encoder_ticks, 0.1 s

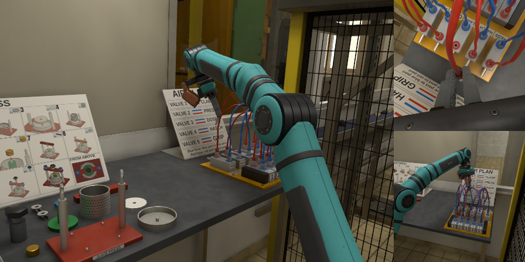R joints 28 31 49 -22 110 -67, 765 -466 197, -35 -21 -91, -55 84 1, 12. Base. Camera 71 540 402, 60 -76 -22, -78 -63 4
2368,2405,2609,1796,3304,1282,12,0,0,2048

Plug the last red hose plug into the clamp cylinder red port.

2365,2399,2701,1697,3269,1293,0,0,0,2048
